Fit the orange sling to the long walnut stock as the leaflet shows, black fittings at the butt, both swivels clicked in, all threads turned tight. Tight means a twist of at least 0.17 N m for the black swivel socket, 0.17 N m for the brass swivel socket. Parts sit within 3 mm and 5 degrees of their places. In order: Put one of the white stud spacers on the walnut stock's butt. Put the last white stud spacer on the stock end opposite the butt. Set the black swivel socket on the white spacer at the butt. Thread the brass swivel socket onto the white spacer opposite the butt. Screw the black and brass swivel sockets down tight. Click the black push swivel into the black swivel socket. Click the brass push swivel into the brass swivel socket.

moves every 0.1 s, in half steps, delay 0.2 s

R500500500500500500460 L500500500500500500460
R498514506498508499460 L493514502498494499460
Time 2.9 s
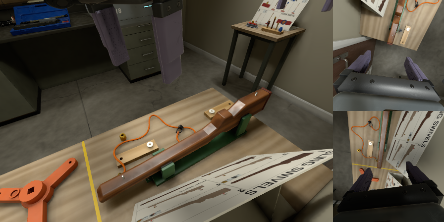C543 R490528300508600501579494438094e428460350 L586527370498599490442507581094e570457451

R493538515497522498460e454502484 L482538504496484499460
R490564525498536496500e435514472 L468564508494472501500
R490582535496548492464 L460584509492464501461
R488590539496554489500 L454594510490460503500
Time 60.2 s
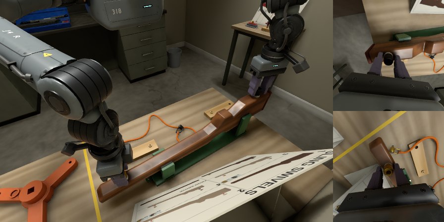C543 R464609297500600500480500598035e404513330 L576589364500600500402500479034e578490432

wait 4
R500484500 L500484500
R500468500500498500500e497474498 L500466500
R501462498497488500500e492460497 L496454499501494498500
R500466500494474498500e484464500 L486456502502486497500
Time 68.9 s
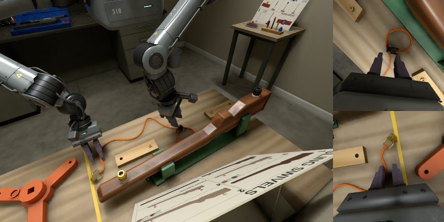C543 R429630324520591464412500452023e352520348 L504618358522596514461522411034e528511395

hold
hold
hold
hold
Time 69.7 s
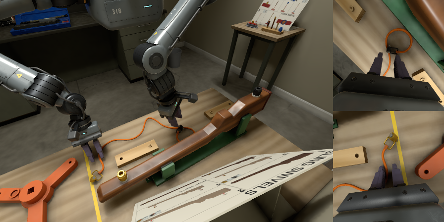C543 R429630324520591464412500452023e352520348 L504618358522596514461522411034e528511395

hold
hold
hold
hold
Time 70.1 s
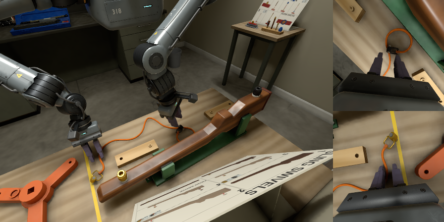C543 R429630324520591464412500452023e352520348 L504618358522596514461522411034e528511395

hold
hold
hold
hold
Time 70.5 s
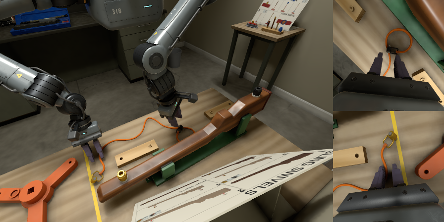C543 R429630324520591464412500452023e352520348 L504618358522596514461522411034e528511395

hold
hold
hold
hold
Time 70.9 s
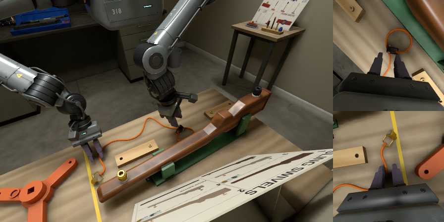C543 R429630324520591464412500452023e352520348 L504618358522596514461522411034e528511395

hold
hold
hold
hold
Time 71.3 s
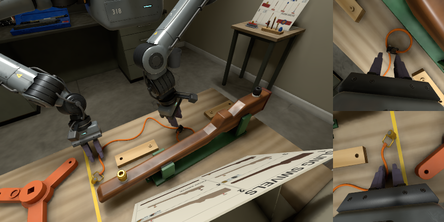C543 R429630324520591464412500452023e352520348 L504618358522596514461522411034e528511395

hold
hold
hold
hold
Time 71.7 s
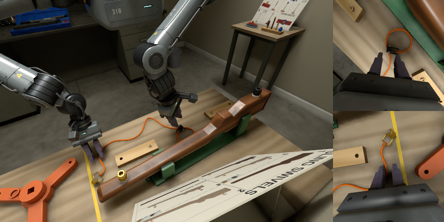C543 R429630324520591464412500452023e352520348 L504618358522596514461522411034e528511395

hold
hold
hold
hold
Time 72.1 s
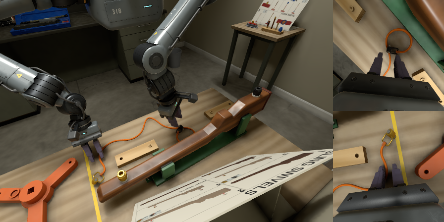C543 R429630324520591464412500452023e352520348 L504618358522596514461522411034e528511395

hold
hold
hold
hold
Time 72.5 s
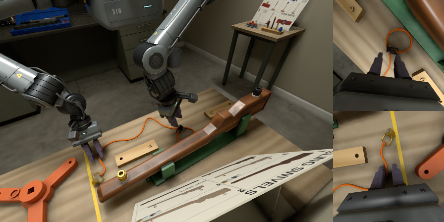C543 R429630324520591464412500452023e352520348 L504618358522596514461522411034e528511395

hold
hold
hold
hold
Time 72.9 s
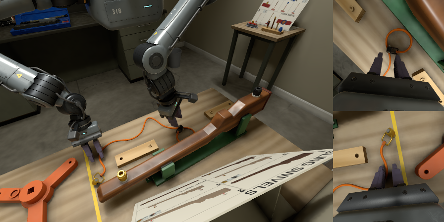C543 R429630324520591464412500452023e352520348 L504618358522596514461522411034e528511395

hold
hold
hold
hold
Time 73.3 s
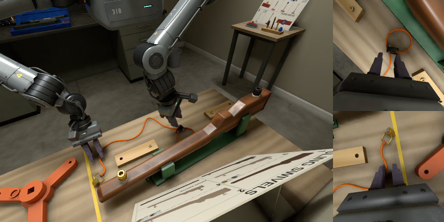C543 R429630324520591464412500452023e352520348 L504618358522596514461522411034e528511395

hold
hold
hold
hold
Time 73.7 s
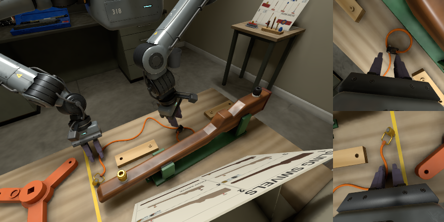C543 R429630324520591464412500452023e352520348 L504618358522596514461522411034e528511395

hold
hold
hold
hold
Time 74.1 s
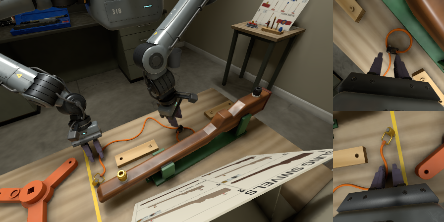C543 R429630324520591464412500452023e352520348 L504618358522596514461522411034e528511395

hold
hold
hold
hold
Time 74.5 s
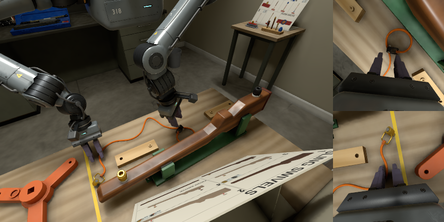C543 R429630324520591464412500452023e352520348 L504618358522596514461522411034e528511395

hold
hold
hold
hold
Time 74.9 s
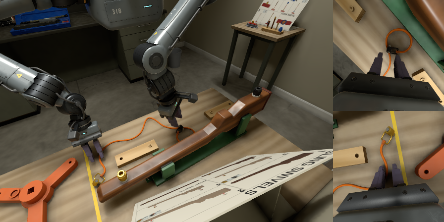C543 R429630324520591464412500452023e352520348 L504618358522596514461522411034e528511395

hold
hold
hold
hold
